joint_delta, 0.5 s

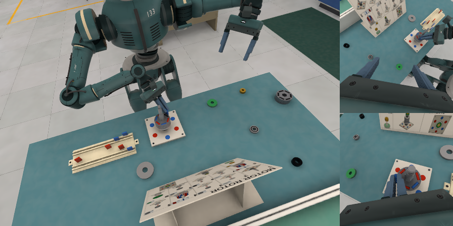R joints 60 28 -82 127 -151 82 63, 404 6 940, 55 32 -77, 51 -86 0, 6. L joints 89 80 -61 113 -69 86 -19, 415 302 1158, 29 -42 -86, -83 -56 0, 90. Torso joints 422. Base. Camera 935 -53 1591, -61 9 -79, 28 95 -11

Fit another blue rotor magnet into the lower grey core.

R495508497498494489496494 B500500500
